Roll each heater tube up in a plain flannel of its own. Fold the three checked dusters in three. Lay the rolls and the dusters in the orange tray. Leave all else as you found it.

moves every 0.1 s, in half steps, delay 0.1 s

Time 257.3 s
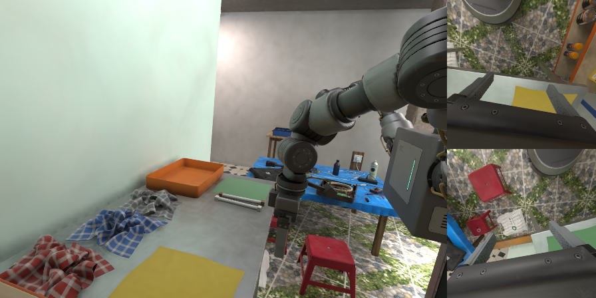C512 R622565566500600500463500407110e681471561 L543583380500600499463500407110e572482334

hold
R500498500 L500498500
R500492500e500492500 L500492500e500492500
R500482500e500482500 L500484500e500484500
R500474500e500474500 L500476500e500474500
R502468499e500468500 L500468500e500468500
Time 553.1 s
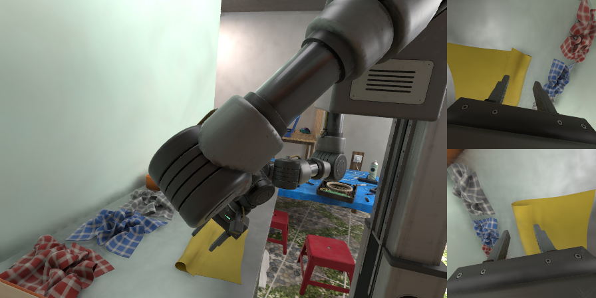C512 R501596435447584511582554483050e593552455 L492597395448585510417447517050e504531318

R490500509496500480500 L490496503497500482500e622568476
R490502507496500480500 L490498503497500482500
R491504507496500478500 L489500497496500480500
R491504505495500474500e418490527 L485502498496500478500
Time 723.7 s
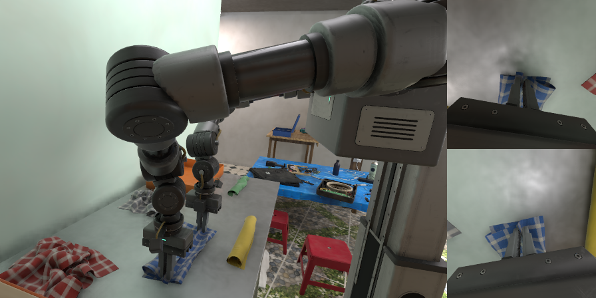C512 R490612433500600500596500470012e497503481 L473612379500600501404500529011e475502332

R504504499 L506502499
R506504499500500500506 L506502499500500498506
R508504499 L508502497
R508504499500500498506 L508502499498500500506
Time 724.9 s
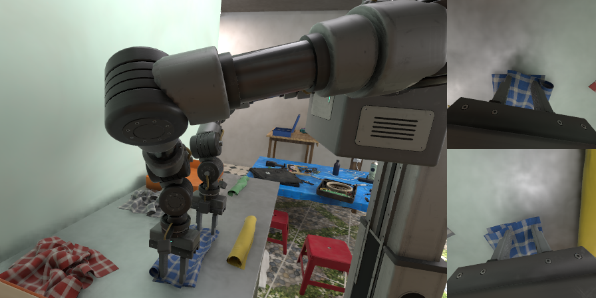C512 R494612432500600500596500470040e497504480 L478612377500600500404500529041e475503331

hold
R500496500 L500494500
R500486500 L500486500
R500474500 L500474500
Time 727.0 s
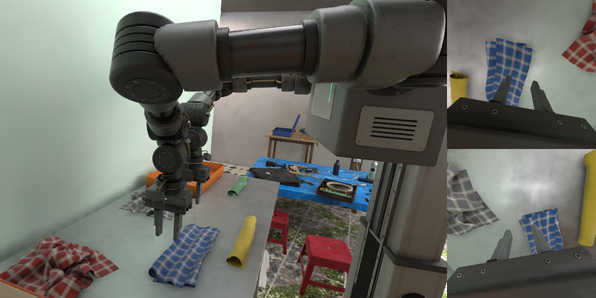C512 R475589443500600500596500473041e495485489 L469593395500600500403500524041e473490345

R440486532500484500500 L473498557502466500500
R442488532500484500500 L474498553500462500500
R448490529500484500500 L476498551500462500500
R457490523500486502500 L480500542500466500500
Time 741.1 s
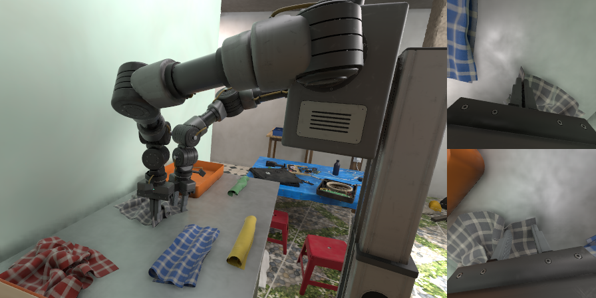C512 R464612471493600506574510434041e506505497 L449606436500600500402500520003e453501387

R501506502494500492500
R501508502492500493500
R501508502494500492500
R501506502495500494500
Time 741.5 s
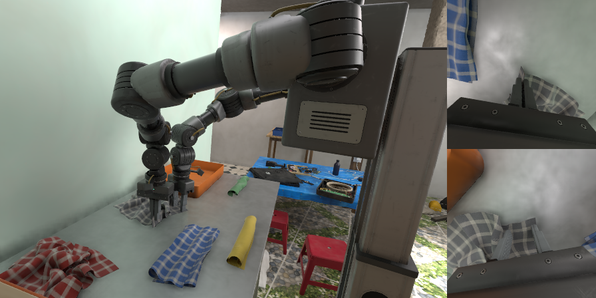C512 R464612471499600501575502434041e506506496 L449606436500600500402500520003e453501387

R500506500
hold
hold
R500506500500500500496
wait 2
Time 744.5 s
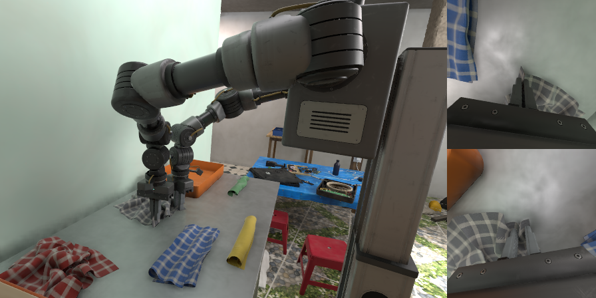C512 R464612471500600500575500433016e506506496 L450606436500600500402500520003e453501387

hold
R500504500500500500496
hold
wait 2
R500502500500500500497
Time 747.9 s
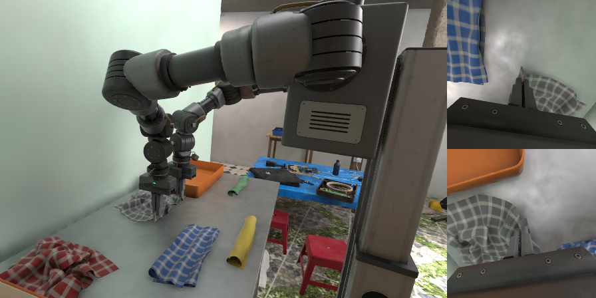C512 R464598474500600500596500471003e505490502 L452598434500600501404500529003e449494382

R502452508 L497454493
R500448509 L494448492
R500444509 L496444491
R500444509 L496440491e491450486
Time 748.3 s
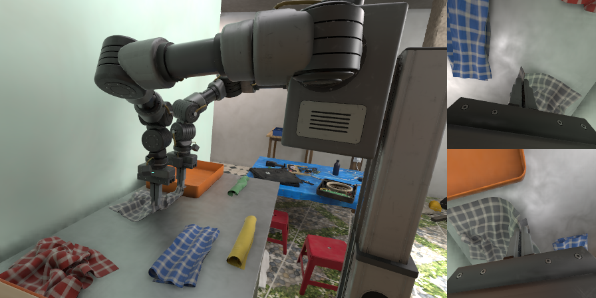C512 R464589476500600500596500471003e505484505 L451590432500600501404499529003e448489380

R502444508 L495440494
R502446508 L497442493
R501446506e505456506 L497442493
R503446505 L497446493
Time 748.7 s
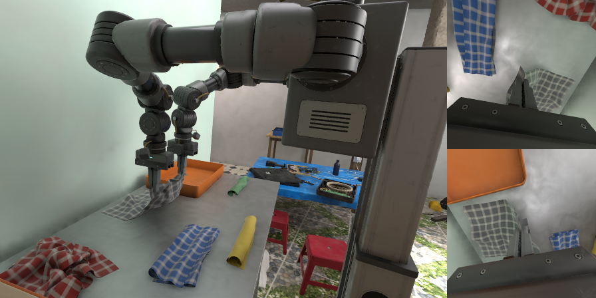C512 R464575478500600500596500470003e507473509 L450575430500600501404499529003e446478376

R503446505 L499446494
R503446505 L500446496
R504448505 L502448495
R504446505 L500446496e504446494
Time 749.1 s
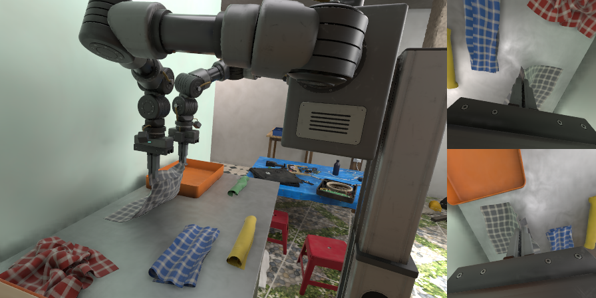C512 R464565479500600500596500471003e508467511 L449565429500600501404500529003e445472374

R504446503 L501448493e506436495
R504448503 L501448493
R506450504 L504450494
R505452502 L503450496
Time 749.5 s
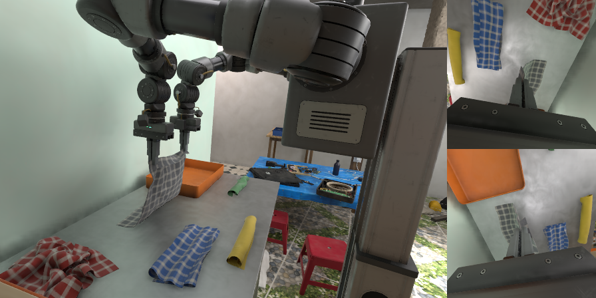C512 R465553480500600500596500470003e511457513 L449553428500600501404500529003e447459371

R505452502 L503452496e510456498
R504452500 L503452496e514444498
R505452502 L506452495e514450496
R507452501 L507452497
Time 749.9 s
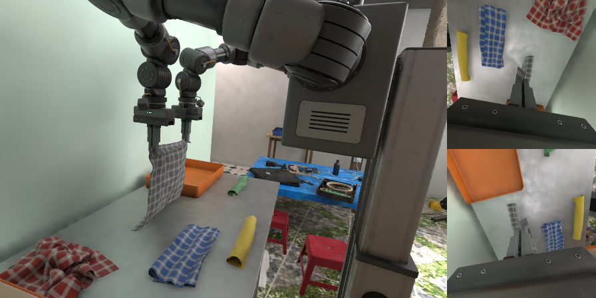C512 R466544480500600500596500471003e513452513 L450544427500600501404500529003e448451370

R508452498 L507452497
R507456497 L506456495
R506460499e511468495 L505460496
R506470499 L504470498e512472497
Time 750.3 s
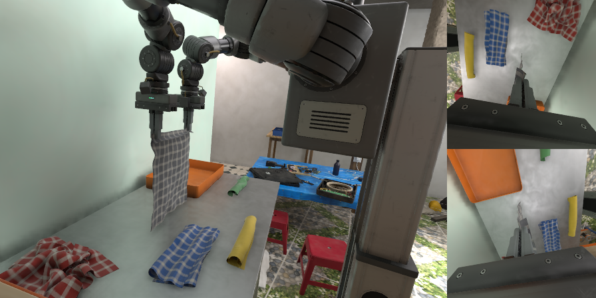C512 R468532480500600500596500470003e516443514 L452533426500600501404500529003e451443368

R504480498 L504480498e512474501
hold
R500498500 L502498499
R500500500 L500500500
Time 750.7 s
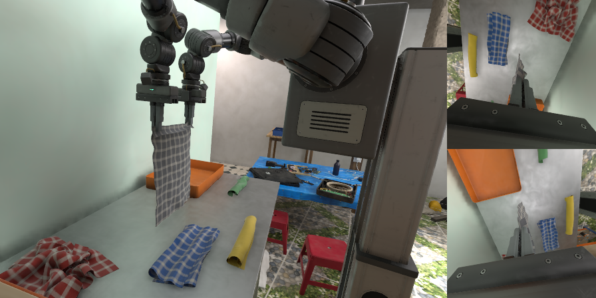C512 R468529480500600500596500470003e517441513 L452529426500600501404500529003e452440368

hold
hold
hold
hold
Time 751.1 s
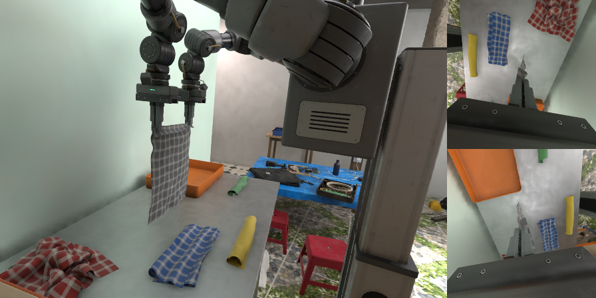C512 R468529480500600500596500470003e517441513 L452529426500600501404500529003e452440368

hold
hold
hold
hold
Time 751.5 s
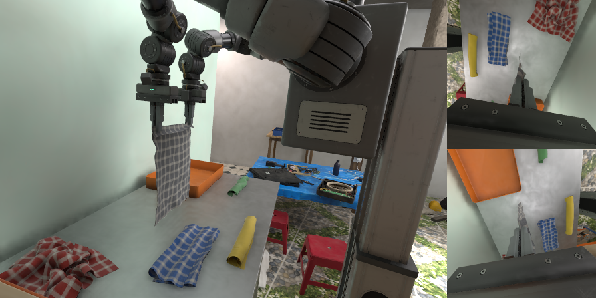C512 R468529480500600500596500470003e517441513 L452529426500600501404500529003e452440368

hold
hold
hold
hold
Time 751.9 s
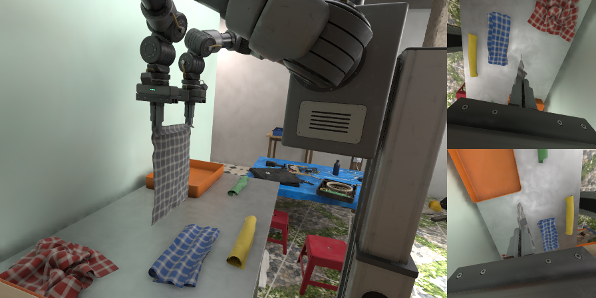C512 R468529480500600500596500470003e517441513 L452529426500600501404500529003e452440368

hold
hold
hold
hold
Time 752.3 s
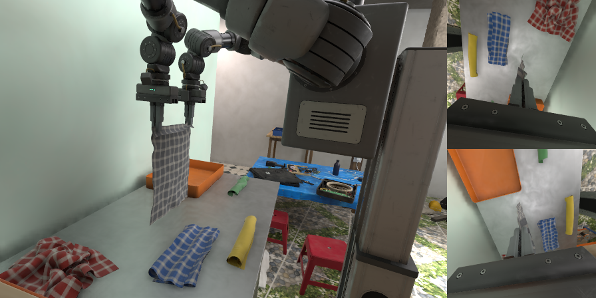C512 R468529480500600500596500470003e517441513 L452529426500600501404500529003e452440368

hold
hold
hold
hold
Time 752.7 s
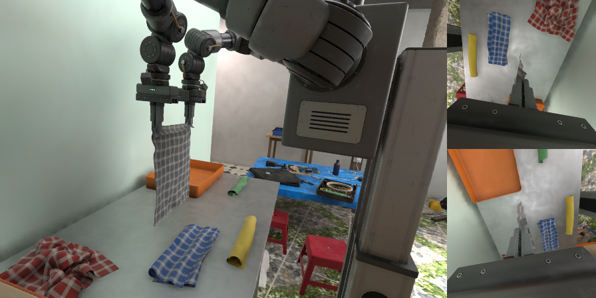C512 R468529480500600500596500470003e517441513 L452529426500600501404500529003e452440368

hold
hold
hold
hold
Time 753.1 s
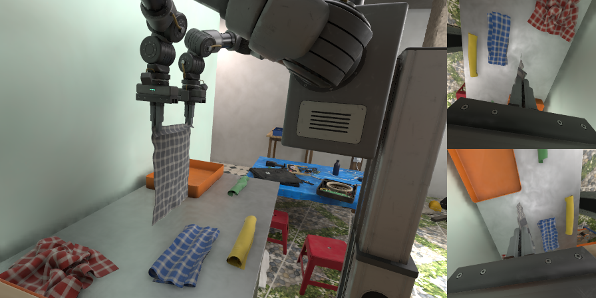C512 R468529480500600500596500470003e517441513 L452529426500600501404500529003e452440368

hold
hold
R496500502501500502500 L496500500
R490500502 L490500502499502503500
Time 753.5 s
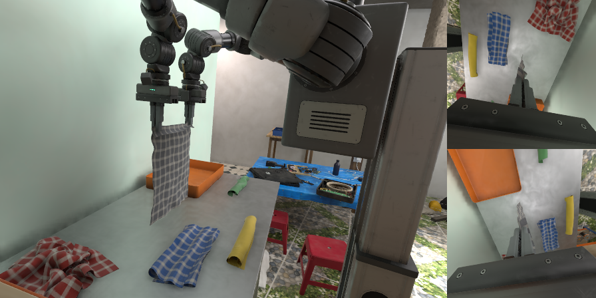C512 R468529480500600500596500470003e517441513 L452529426500600501404500529003e452440368

R480500505502498504500 L480500505
R472498507502498504500 L472498507502500504500
R465498510503500505500 L466498507503500505500
R460500510503500507500 L460500508502500508500
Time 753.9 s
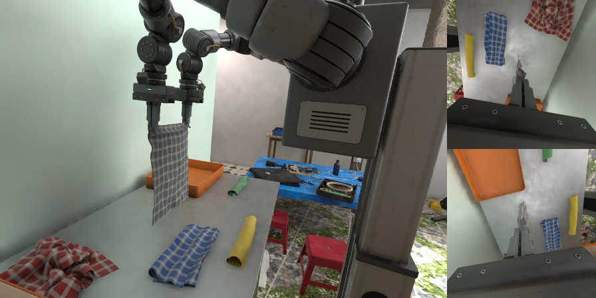C512 R465529481498600501596502471003e516442512 L448529427498600501404498529003e452440368

R456500510503500507500 L456500510502500508500
R455500512502500508500 L454498511502500510500
R453500513502500510500 L452498511504500509500
R455500512504500509500 L454500511503500507500
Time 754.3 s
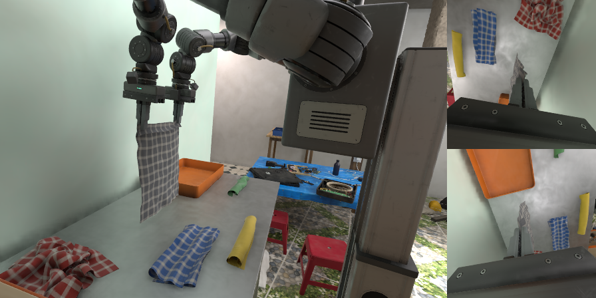C512 R454529483492600502595508471003e513443507 L438529429492600503405491529003e452441370

R457498512503500507500 L456500510502500508500
R459498511502500508500 L460500510502500508500
R463498511502500508500 L463498511502500510500e503498512
R466500512503500507500 L464498513502500510500e505496511
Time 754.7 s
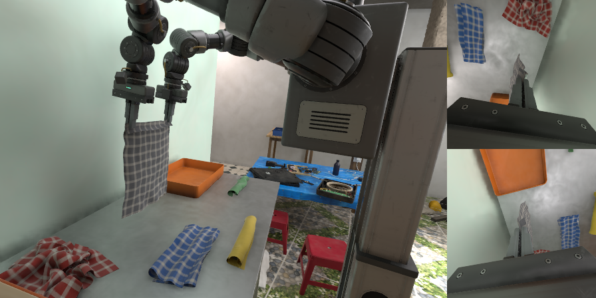C512 R445529485487599504595514471003e510445504 L429529432487599504405486529003e452442372

R466502512504500509500 L464500513502500508500
R463502511502500510500 L465502510503500507500
R461502512502500510500 L463502511504500509500
R465502510503500507500 L463502511502500510500
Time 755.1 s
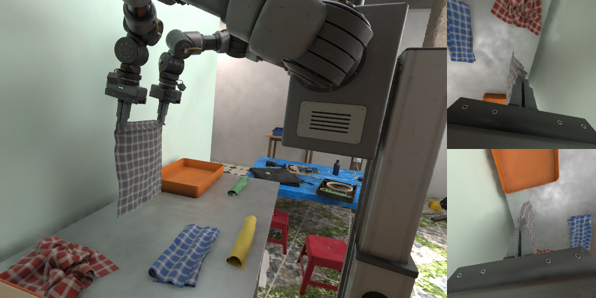C512 R437529488481598506594520471003e508448501 L421529434481598506406480528003e452443375

R468502508503500507500 L468502511502500508500
R471502509502500508500 L473504508503500505500
R476504509 L477504507503500505500
R479504508502500504500 L478504506
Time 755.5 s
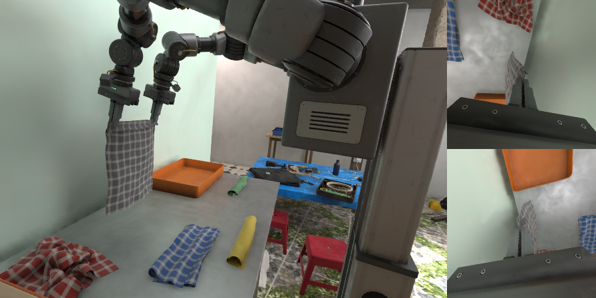C512 R431530490476597507593525472003e506450498 L414530436477597508407475528003e452445377

R483504506 L483502506
R486504504 L486504504
R490504502 L490504502
R492504502 L493504503
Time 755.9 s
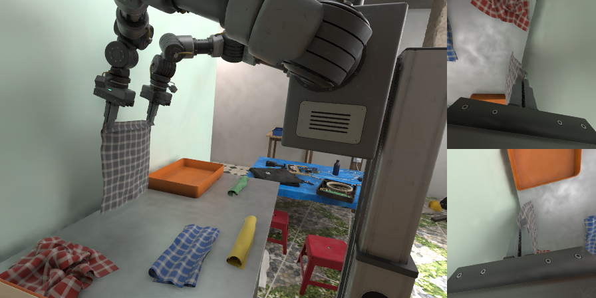C512 R427531491475597508592526472003e505452495 L411531437476597508407474528003e452446378

R495506503 L495506503
R496508502 L496508502
R500510500 L500510500
R505510497 L505510497
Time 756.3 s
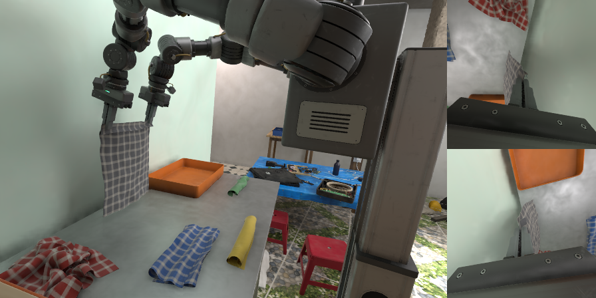C512 R426532491475597508592526472003e504454494 L409532438476597508407474528003e452447379

R514512496 L514512496
R518514496 L519514493
R522516494e508494521 L522516494
R523518493e510492522 L522516494
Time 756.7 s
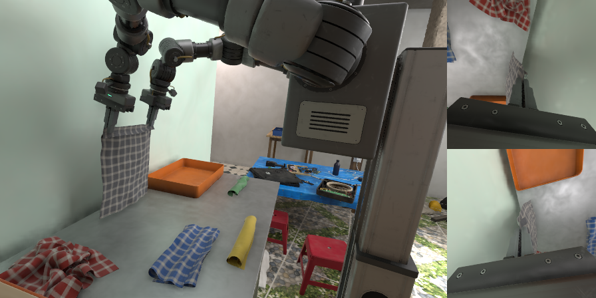C512 R428535491475597508592526472003e505454498 L412535437475597508408474528003e451448377

R523518493 L523518493
R525518493499500498500 L525520493499500498500
R527520492498500496500 L529522491e497502495
R529520491498500496500 L531522490498500496500
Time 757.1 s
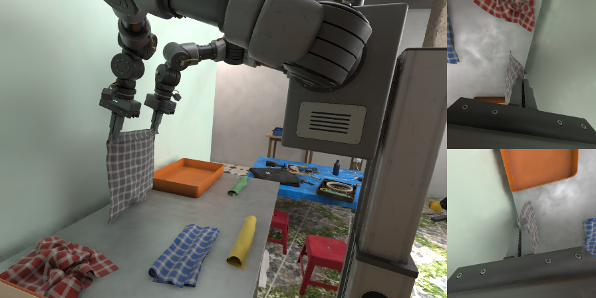C512 R434539489476597508593525472003e507454502 L417539435476597508407475528003e450450375

R532520489497500495500 L532520489497500495500
R535522490497500495500 L534520488497500495500
R535524490499500494500 L532522489499500494500
R535522490499500494500 L535522490499500494500
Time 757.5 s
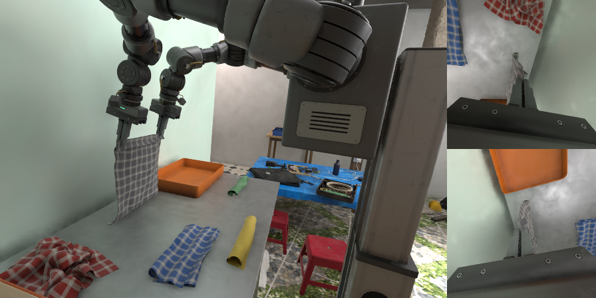C512 R441544487479598506593522471003e508455506 L424544433479598506407478528003e449451374

R532522489497500495500 L535522490497500495500
R532522489497500495500 L532522489497502495500
R533520491 L532520492
R532518492500500496500 L532520492500500496500
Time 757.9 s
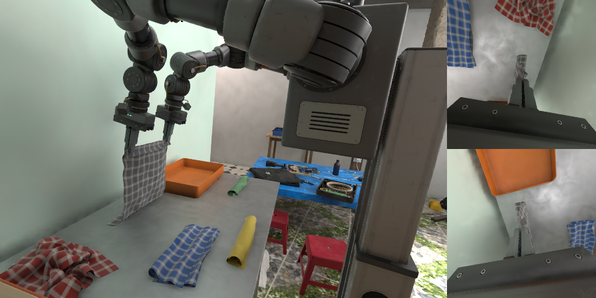C512 R448549485483598505594518471003e509457509 L431549431483598505406483529003e448454373

R532520492497500495500 L532520489498500496500
R531520490 L530520488498500496500
R532520489498500496500 L531520490498500496500e498506501
R533520491500500496500 L531520490497500495500e498506501
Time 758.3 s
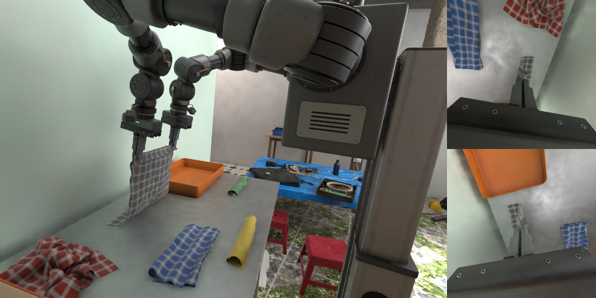C512 R454553483486599504595515471003e510459512 L438553429486599505405485529003e447456372

R532520492500500496500 L532518492e497508499
R529520491500500496500 L531518490500500496500e497512499
R529518491498500496500 L531518490500500496500
R529518491498500496500 L529520491498500496500
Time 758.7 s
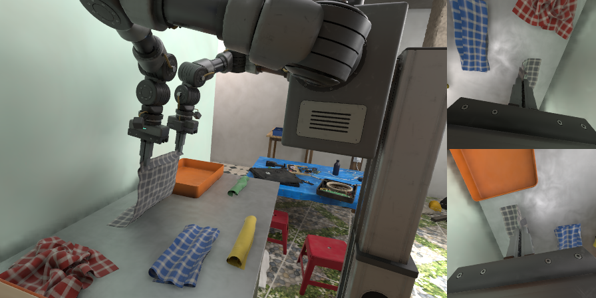C512 R461557481489599504595512471003e511461514 L444557427489599504405488529003e447458372

R529518491498500496500 L529518491498500496500
R530518493497500495500e501504502 L527516492498500496500
R530518493499500494500 L529518491499500494500
R529518491499500494500 L531520490499500494500
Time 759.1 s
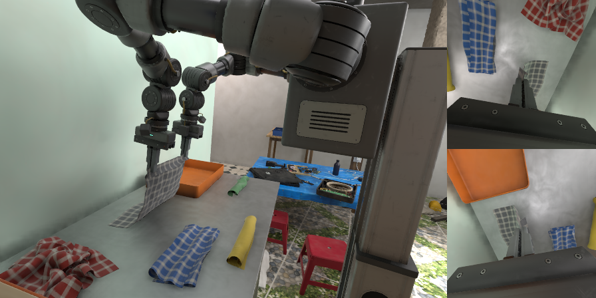C512 R466561479491600503595509471003e511462515 L450561425491600503405490529003e447460372

R531518490497500495500 L531520490497500495500
R531520490497500495500 L532520492497500495500
R532520492499500494500 L532518492497500495500
R532518492499500494500 L531518490499500494500
